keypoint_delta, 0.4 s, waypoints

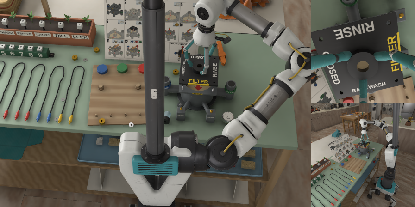R 145 1226 1029, -4 100 -3, -75 -5 -66, 45, tips 0 -29 198, 22 14 198, -27 16 199. Base. Camera 1411, -2 82 57, 100 2 0

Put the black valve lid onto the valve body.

R501511500488500489510500509t500523494i471487489m533480487 B500500500
